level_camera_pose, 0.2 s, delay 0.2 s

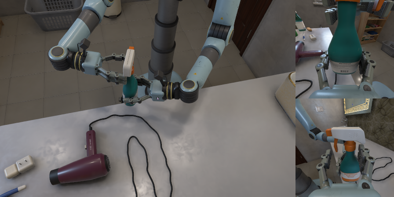R -52 556 494, 99 7 -12, -12 4 -99, 75. L -56 659 479, -97 19 14, 14 -1 99, 79. Camera 797, 3 83 56, 100 -3 0
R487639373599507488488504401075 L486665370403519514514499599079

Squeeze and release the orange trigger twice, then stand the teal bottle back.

R491639373599507488488504401075 L486665370403519514514499599076
